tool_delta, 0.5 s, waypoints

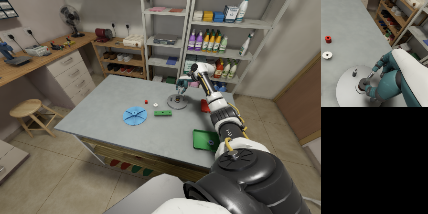R 143 507 645, -24 96 -16, -54 0 84, 21, tips 15 22 124, 16 72 125, 6 43 73, -10 40 65, -21 39 59. Base. Head -33 45. Camera 1460, 1 73 69, 100 -1 0

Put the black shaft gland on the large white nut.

R490499558500500500504t499497500i499502500m500500501r500500501l500500501 B500500500
